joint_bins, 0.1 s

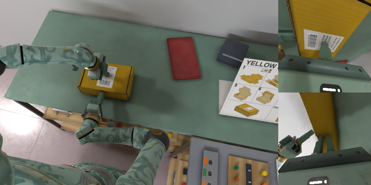R joints 57 20 -101 110 11 -115 47, 481 -35 55, 95 1 -31, -31 0 -95, 12. L joints 105 3 -120 69 119 -54 -11, 581 -37 92, 20 -26 -94, 98 6 19, 0. Torso joints 303. Base. Camera 167 -275 903, 40 8 -92, 19 -98 0

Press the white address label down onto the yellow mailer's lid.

128 128 128 128 128 128 128 28 133 130 124 142 121 134 139 0 128 128 128 128
